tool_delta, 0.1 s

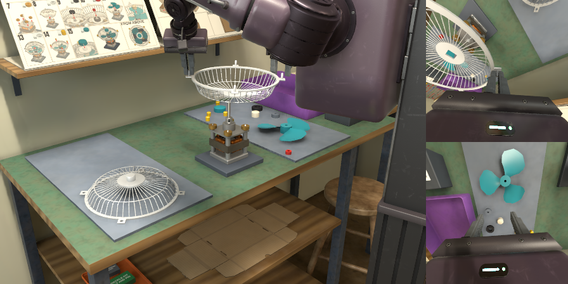R 233 395 1461, 0 100 0, -77 0 -64, 60. L -70 299 1168, 4 90 42, -100 0 9, 5. Base. Camera 589, 0 41 91, 100 1 0

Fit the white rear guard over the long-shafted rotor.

R500500500 L500500500501501499495
